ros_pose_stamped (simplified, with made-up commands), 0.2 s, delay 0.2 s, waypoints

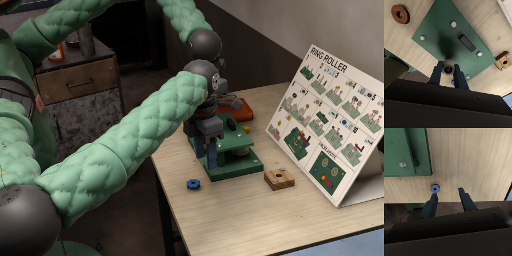R 534 -481 113, 0 0 -100, 16 -99 0, 51. L 605 -304 130, -1 0 -100, 46 -89 -1, 26. Camera 254 -1399 700, 23 86 -46, 95 -30 -8
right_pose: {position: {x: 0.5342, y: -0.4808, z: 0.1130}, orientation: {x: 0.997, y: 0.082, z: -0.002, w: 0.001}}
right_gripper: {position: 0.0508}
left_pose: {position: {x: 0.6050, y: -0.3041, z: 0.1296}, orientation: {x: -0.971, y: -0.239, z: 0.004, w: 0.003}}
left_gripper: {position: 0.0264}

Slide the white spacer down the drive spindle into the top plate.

right_pose: {position: {x: 0.5342, y: -0.4801, z: 0.1134}, orientation: {x: 0.997, y: 0.081, z: -0.002, w: 0.002}}
left_pose: {position: {x: 0.6046, y: -0.3043, z: 0.1014}, orientation: {x: -0.971, y: -0.239, z: 0.004, w: 0.000}}
left_gripper: {position: 0.0004}
